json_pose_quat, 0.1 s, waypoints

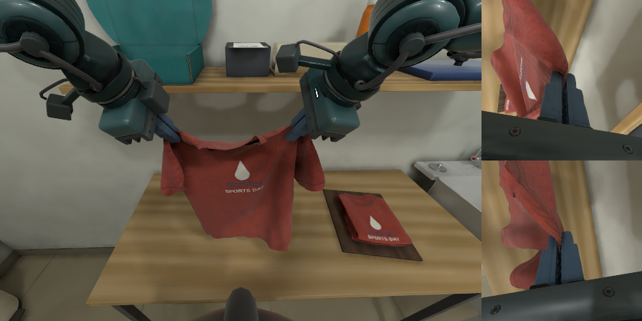R 433 -100 1253, 48 28 -83, 86 3 51, 3. L 427 131 1254, 49 -24 -83, 86 3 50, 3. Base. Head 0 37. Camera 116 0 1428, 79 0 -61, 0 -100 0
{"right": {"position": [0.433, -0.100, 1.253], "rotation": [0.091, 0.641, 0.711, 0.276], "gripper": 0.003}, "left": {"position": [0.427, 0.131, 1.254], "rotation": [0.271, 0.690, 0.664, 0.098], "gripper": 0.003}, "base": [0.000, 0.000, 0.000], "head": [0.002, 0.653]}

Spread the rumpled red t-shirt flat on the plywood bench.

{"right": {"rotation": [0.088, 0.642, 0.710, 0.276], "gripper": 0.000}, "left": {"position": [0.426, 0.131, 1.254], "rotation": [0.268, 0.691, 0.665, 0.096], "gripper": 0.006}, "base": [-0.001, 0.000, 0.000], "head": [0.002, 0.662]}
